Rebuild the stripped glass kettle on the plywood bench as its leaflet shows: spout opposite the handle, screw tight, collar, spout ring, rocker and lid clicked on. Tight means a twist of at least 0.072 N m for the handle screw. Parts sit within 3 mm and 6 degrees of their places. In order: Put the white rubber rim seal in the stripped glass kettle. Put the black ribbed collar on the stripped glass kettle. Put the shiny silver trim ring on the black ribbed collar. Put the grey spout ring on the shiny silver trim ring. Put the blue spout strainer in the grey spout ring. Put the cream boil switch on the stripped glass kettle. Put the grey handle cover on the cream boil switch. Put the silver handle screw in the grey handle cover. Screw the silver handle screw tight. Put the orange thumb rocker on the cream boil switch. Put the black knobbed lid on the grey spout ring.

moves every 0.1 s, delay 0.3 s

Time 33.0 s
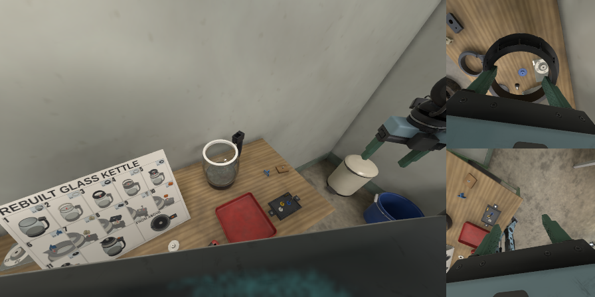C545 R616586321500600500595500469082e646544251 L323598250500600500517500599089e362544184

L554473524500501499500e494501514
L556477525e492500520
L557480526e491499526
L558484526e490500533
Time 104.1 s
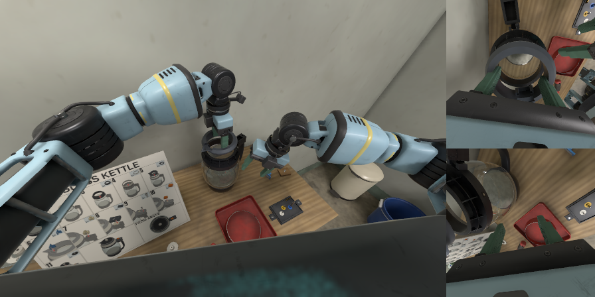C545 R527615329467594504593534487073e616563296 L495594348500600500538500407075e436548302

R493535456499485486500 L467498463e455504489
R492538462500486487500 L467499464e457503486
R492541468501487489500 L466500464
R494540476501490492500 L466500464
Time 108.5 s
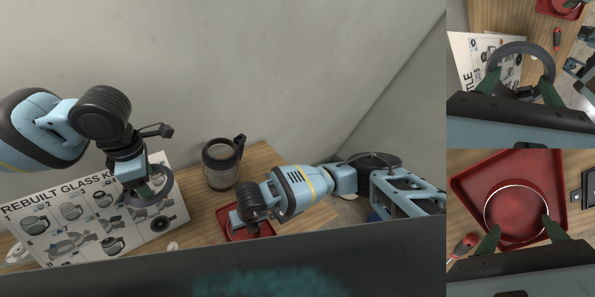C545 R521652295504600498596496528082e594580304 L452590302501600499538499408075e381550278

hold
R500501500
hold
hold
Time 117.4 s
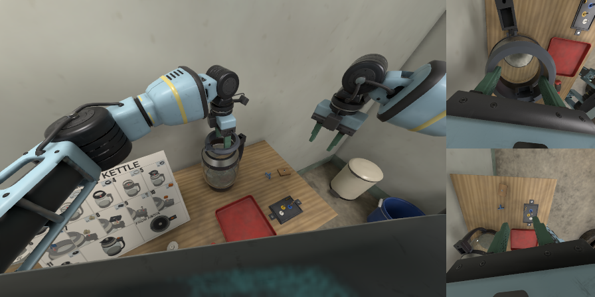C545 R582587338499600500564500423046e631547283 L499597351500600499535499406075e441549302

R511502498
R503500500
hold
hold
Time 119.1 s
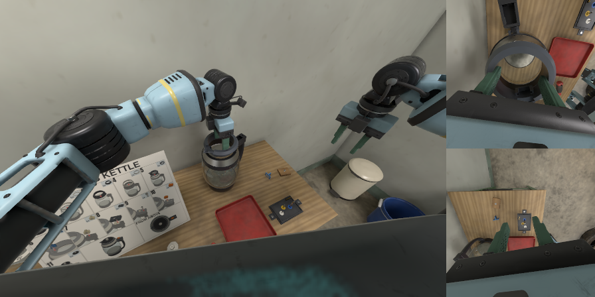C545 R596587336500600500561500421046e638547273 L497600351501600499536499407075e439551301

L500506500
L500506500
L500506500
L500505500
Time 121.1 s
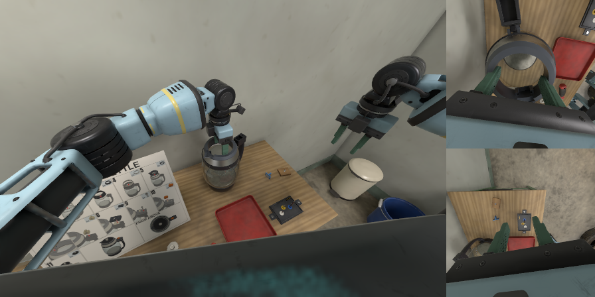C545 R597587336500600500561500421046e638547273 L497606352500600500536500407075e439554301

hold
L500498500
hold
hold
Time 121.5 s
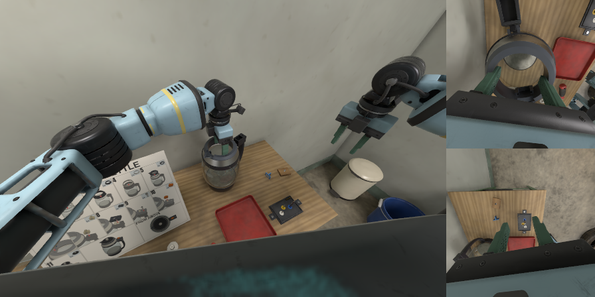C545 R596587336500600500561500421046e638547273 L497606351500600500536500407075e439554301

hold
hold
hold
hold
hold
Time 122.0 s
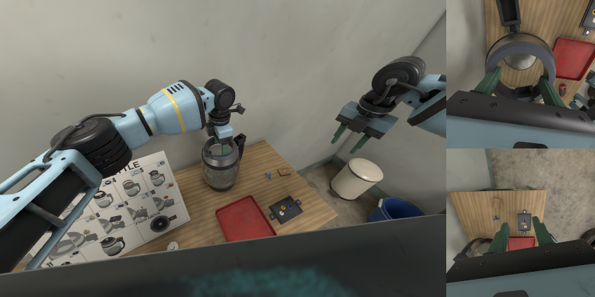C545 R596587336500600500561500421046e638547273 L497606352500600500536500407075e439554301

L500498499499500500490
L500498499499500500490
L500499499500500500489
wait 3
R499500500 L500499500
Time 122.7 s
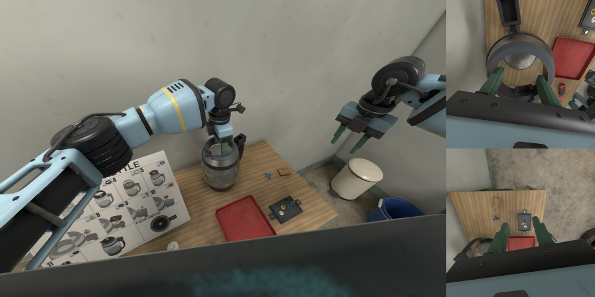C545 R596587336500600500561500421046e638547273 L497605352500600500536500407058e439554301

R492505504 L499486500
R482511510 L497471500500499500488
R471520517 L487463495
R463529522500499500500 L474464488499498500500
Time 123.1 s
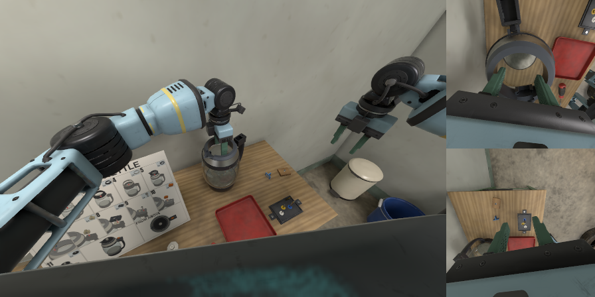C545 R596588336500600500561500421046e638547273 L497605351500600500536499407058e439554301

R459534523 L458470482499496500500e452487495
R459535523 L447477477500495500500e442491490
R461537522501499500500 L442484474500494500500e438497485
R463540521 L441490473499493500500e439495480
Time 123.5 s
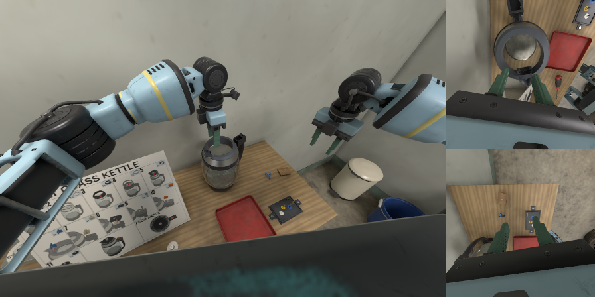C545 R583598344500600500561500421046e632550282 L489590348500600499538499408046e432548301

R466544519500499500500 L441494472499492500500e440490474
R468544519 L441494472499492501500e444491469
R472547516501499501500 L441496472499492501500e448497466
R477550513501499501500 L440498472499492500500
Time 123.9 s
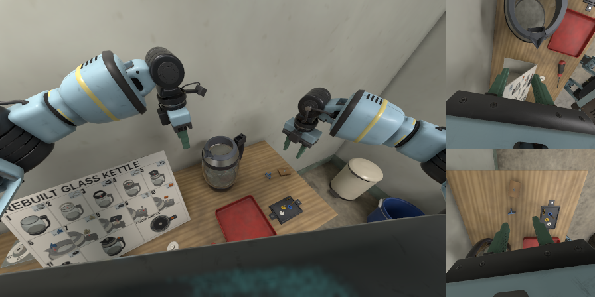C545 R567614353501600500562499422046e620558295 L465583337501600500547500412046e407545295

R485549509500499500500 L440499471499491500500
R490544506 L441499471499491500500
R496534503 L441501472499491501500
R499524501 L441501472499492501500
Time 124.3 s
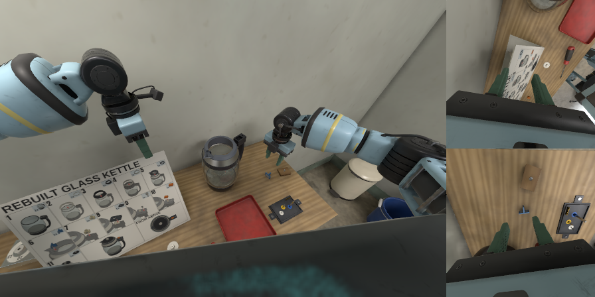C545 R555635360500600499563499422046e607567302 L440582325501600500557500418046e384543281

R500512500 L441501472499492500500e469499446
R500504500 L441502472499492500500e474498445
L441502472500492501500
L441502472500493501500
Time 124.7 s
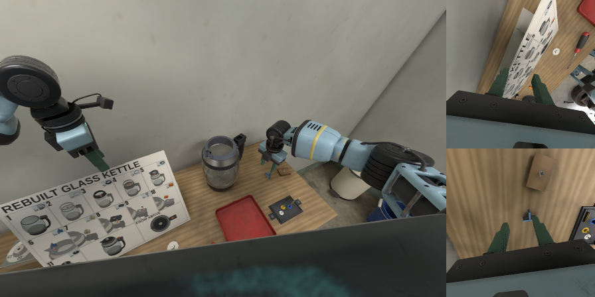C545 R554649361500600499563499423046e601574303 L412582311501600499568499427046e363544254

L442504473499494500500
L442505473499494500500
L446505475500495501500
L451505477500496501500
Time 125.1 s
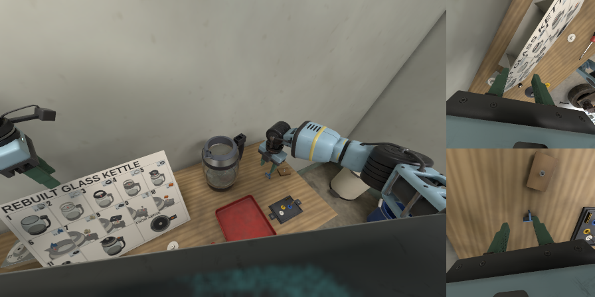C545 R554649361500600500563500423046e601574304 L387583299501600499576499435046e356545231

L463505482
L475506488
L488504495
hold
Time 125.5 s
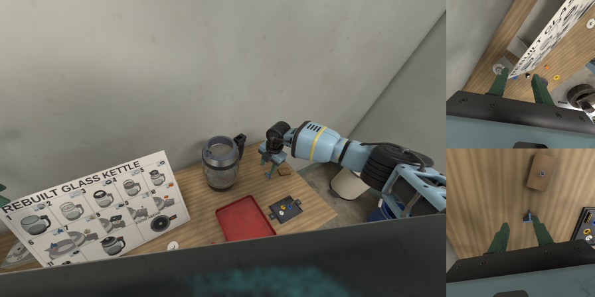C545 R554649361500600500563500423046e601574304 L368585290501600499579499439046e355545217

hold
hold
L500500500
hold
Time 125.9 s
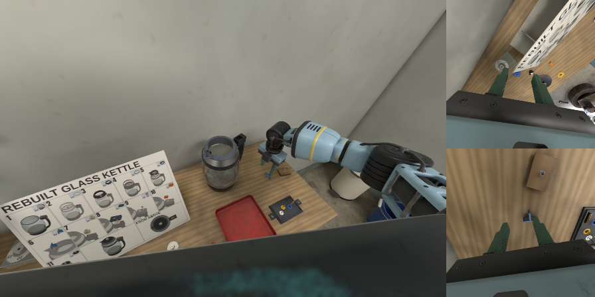C545 R554649361500600500563500423046e601574303 L363587287500600499579499439046e356544213

R505500497500502500500
R511500493501504500500
R513500492501505501500
R510500494500506501500
R505500497
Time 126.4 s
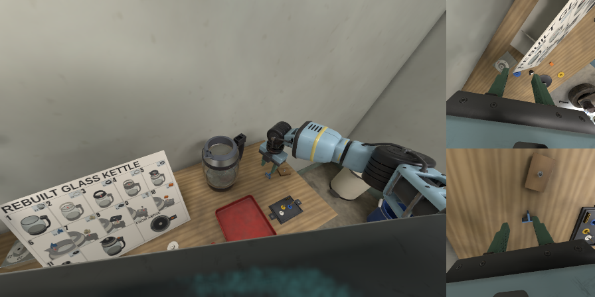C545 R556648359500600500561500421046e603574302 L363587287500600499579499439046e356544213

hold
hold
hold
R501512500500501500478
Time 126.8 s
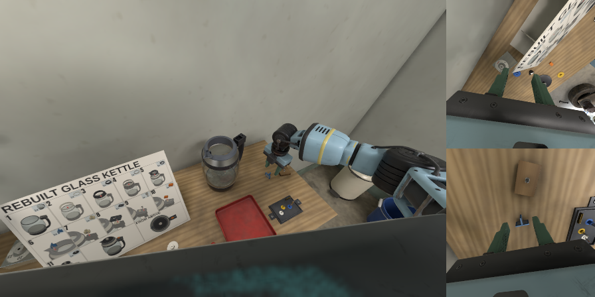C545 R559648358499600500557500418046e606574300 L363587287500600499579499439046e356544213

R501523500
R500525500
R499518501
R500510500
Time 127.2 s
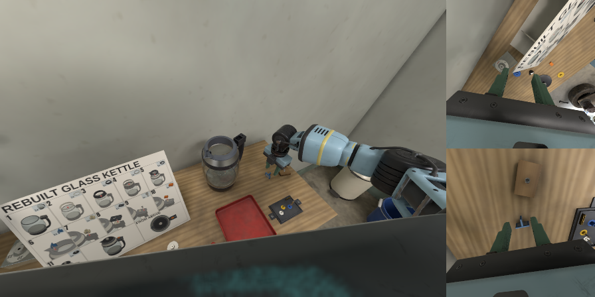C545 R559652358500600500556500417032e606574301 L363586287500600499579499439046e355544213

hold
hold
R500500500500500500476
hold
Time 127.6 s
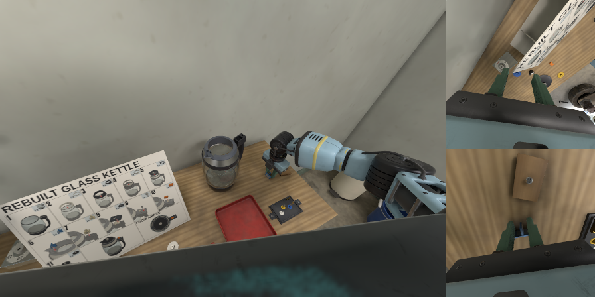C545 R559658358500600500556500417024e603578300 L363586287500600499579499439046e356544213

hold
hold
hold
hold
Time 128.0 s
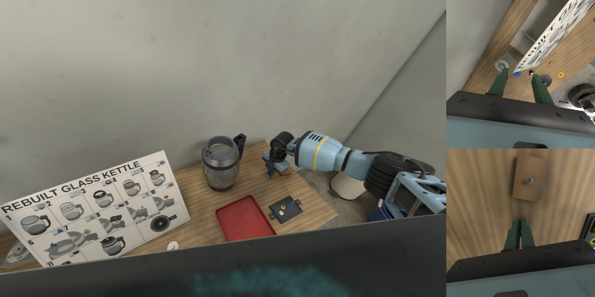C545 R559658358500600500556500417003e603578300 L363586287500600499579499439046e356544213

R499484499
R498467497
R494452494500499500500
R488446489500497499500
R482443486500497499500
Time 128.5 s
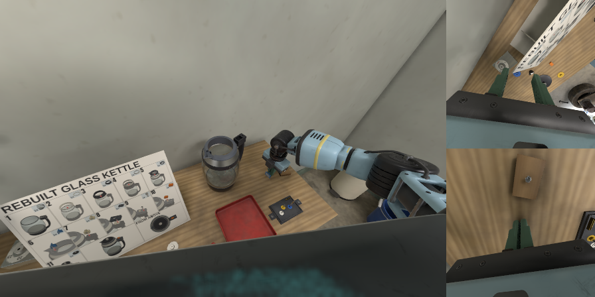C545 R558654358500600501556501417003e604577300 L363587287500600499579499439046e356544212

R477445484499497500500
R473447483499496500500
R469449483500496500500e491478511
R465451484500496500500
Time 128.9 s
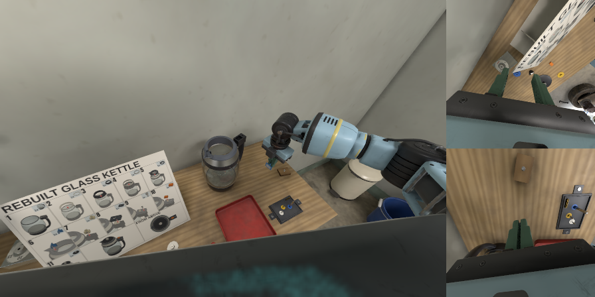C545 R552631353500600501559501419003e609568301 L363586287500600499579499439046e355544213

R461453485499495500500
R456458487499495500500
R453461490500496500500
R449466495500496499500
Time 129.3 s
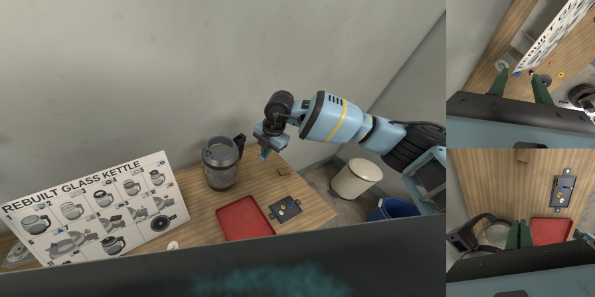C545 R536607345500600501565501424003e603558307 L363587288500600499579499439046e355544213

R446472499500496500500
R443481505500496500500
R443491510500497500500
R452506512
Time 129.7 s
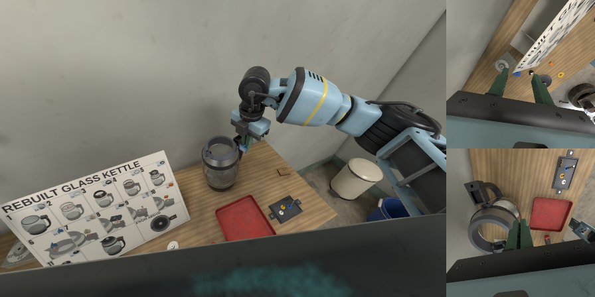C545 R518593342500600500569500428003e590553313 L363587288500600499579499439046e355545213

R465518512501499501500
R482523509501499501500
R495520504
R501512501
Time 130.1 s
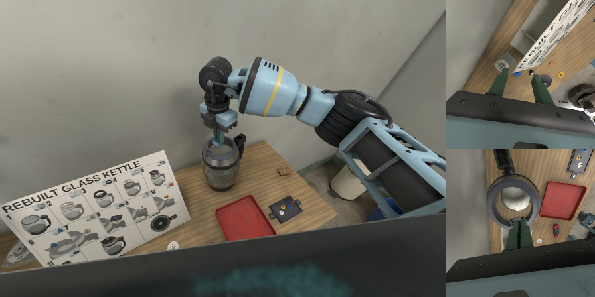C545 R496592346501600500572499430003e568549317 L363587288500600499579499439046e356544213

R501505500
hold
hold
hold
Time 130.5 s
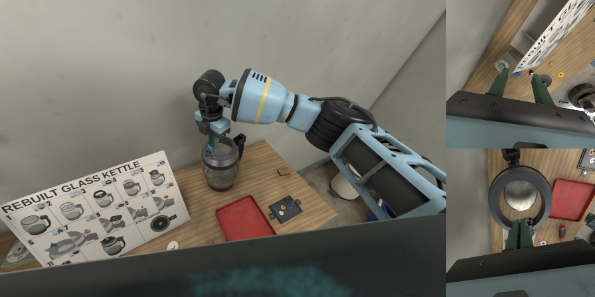C545 R493599348500600500572500431003e563553317 L363587288500600499579499439046e355544213

R501502500
R503504500500501500500
R504505500
R503504500500501500500
R502505499
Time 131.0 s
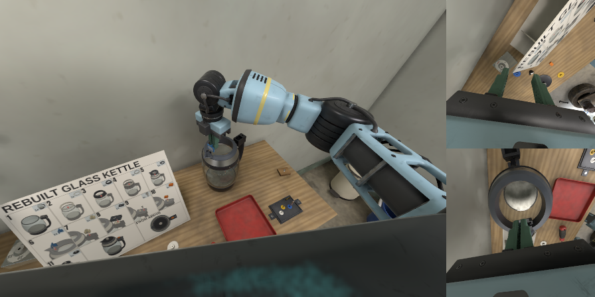C545 R493599348500600500572500431003e563553317 L363587288500600499579499439046e355544213

R501506499
R500506500
R499506500
R499506500
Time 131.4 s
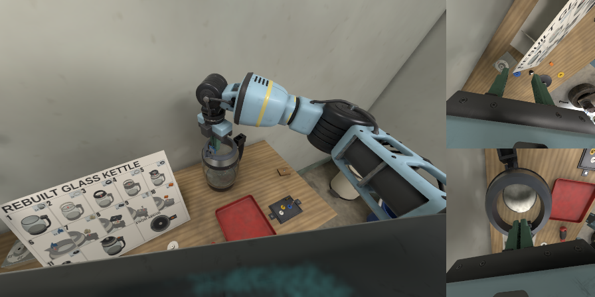C545 R494601347500600500571500430003e565554317 L363587287500600499579499439046e355544213

R500506500
R500505500
R500505500
R500504500
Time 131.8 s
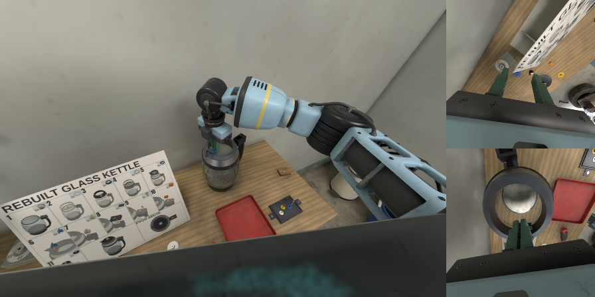C545 R494604347500600500571500430003e565556317 L363587288500600499579499439046e355544213

R500503500
R500504500
R500504500
R500504500
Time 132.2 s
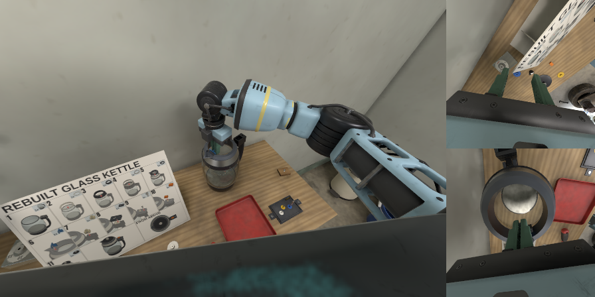C545 R494606347500600500571500430003e565556317 L363587287500600499579499439046e356544213

R500504500
R500504500
R500505500
R500500500
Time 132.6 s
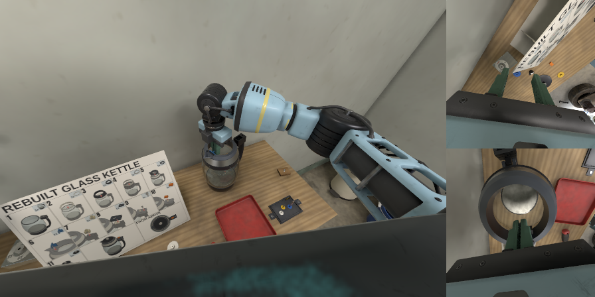C545 R494608347500600500571500430003e565557317 L363587288500600499579499439046e355544213

hold
hold
hold
hold
